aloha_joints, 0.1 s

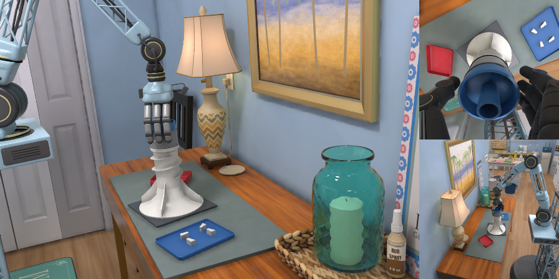R joints 21 17 -3 125 0 38 100, 525 -223 1055, 0 0 -100, -54 -84 0, 114, tips 0 -70 176, 30 67 178, 0 67 178, -30 67 178. Torso joints 561. Camera -22 -1596 1414, 45 85 -26, 87 -49 -8
[0.360, 0.292, -0.046, 2.177, -0.006, 0.670, 1.740, 0.75, 0.000, -0.070, 0.176, 0.030, 0.067, 0.178, 0.000, 0.067, 0.178, -0.030, 0.067, 0.178, 0.561]

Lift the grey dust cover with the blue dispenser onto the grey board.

[0.357, 0.307, -0.050, 2.188, -0.003, 0.639, 1.738, 0.63, 0.000, -0.060, 0.176, 0.030, 0.058, 0.178, 0.000, 0.058, 0.178, -0.030, 0.058, 0.178, 0.561]
